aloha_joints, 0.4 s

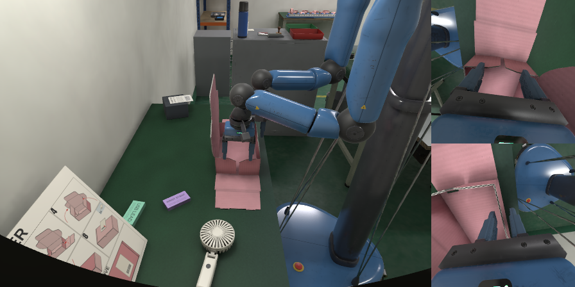R joints -37 -4 103 0 -99 -64, 341 -17 69, 0 1 -100, -98 -19 0, 30. L joints -8 -8 110 0 -101 -72, 383 174 88, 2 0 -100, 98 18 2, 78. Torso joints 761. Base. Camera 258 918 648, 22 -80 -56, -97 -26 -1
[-0.137, -0.144, 1.924, -0.002, -1.763, -1.250, 0.83, -0.644, -0.073, 1.797, 0.007, -1.725, -1.115, 0.31, 0.761, 0.000, 0.000, 0.000]

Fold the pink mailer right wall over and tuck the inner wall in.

[-0.129, -0.133, 1.892, 0.005, -1.757, -1.258, 0.83, -0.619, -0.066, 1.880, 0.005, -1.815, -1.091, 0.45, 0.761, 0.000, 0.000, 0.000]
